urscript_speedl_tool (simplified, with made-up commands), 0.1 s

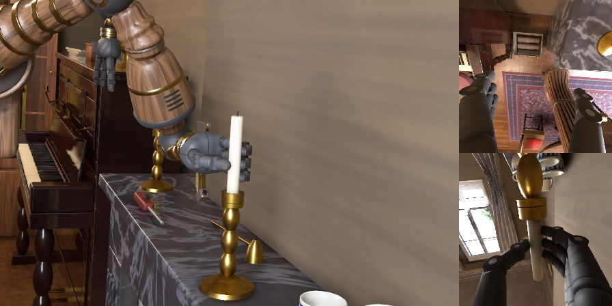R 23 206 1040, 48 -2 -87, 87 -1 48, 14, tips 0 -16 144, 23 16 146, 0 15 146, -23 15 146. L -376 170 1977, 0 100 0, 36 0 -93, 126, tips 0 76 145, 23 -74 147, 0 -74 147, -23 -74 147. Camera 429, 2 18 98, 100 -9 0

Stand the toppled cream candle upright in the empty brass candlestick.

right: speedl(in_tool([0.006, 0.003, 0.005, 0.00, 0.00, 0.00]), a=5)
right: rq_move(255)
right: set_thumb([0.000, 0.000, 0.000])
right: set_index([0.000, 0.000, 0.000])
right: set_middle([0.000, 0.000, 0.000])
right: set_ring([0.000, 0.000, 0.000])
left: speedl(in_tool([0.000, 0.001, 0.000, 0.00, 0.00, 0.00]), a=5)
left: rq_move(0)
left: set_thumb([0.000, 0.000, 0.000])
left: set_index([0.000, 0.000, 0.000])
left: set_middle([0.000, 0.000, 0.000])
left: set_ring([0.000, 0.000, 0.000])
